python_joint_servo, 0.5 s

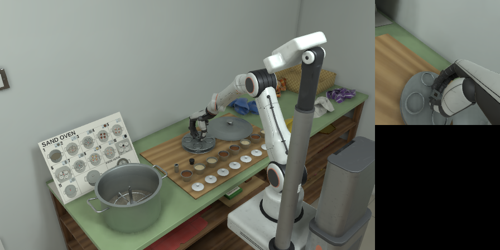R joints 17 31 100 31 19 -52, 723 -141 60, 0 -1 -100, 100 -1 0, 26, tips 22 44 177, 34 90 178, 9 92 178, -14 57 94, -30 56 85. Torso joints 470. Base. Camera -504 925 1110, 67 -54 -51, -64 -77 -2
arm.servo_j([0.291, 0.546, 1.740, 0.536, 0.323, -0.912])
arm.gripper.move(0.026)
arm.move_thumb(0.022, 0.044, 0.177)
arm.move_index(0.034, 0.090, 0.178)
arm.move_middle(0.009, 0.092, 0.178)
arm.move_ring(-0.014, 0.057, 0.094)
arm.move_little(-0.030, 0.056, 0.085)
torso.move(0.470)
base.move(0.000, 0.000, 0.000)

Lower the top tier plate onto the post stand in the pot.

arm.gripper.move(0.007)
arm.move_thumb(0.023, 0.058, 0.173)
arm.move_index(0.033, 0.081, 0.176)
arm.move_middle(0.008, 0.085, 0.175)
arm.move_ring(-0.014, 0.057, 0.090)
arm.move_little(-0.029, 0.056, 0.081)
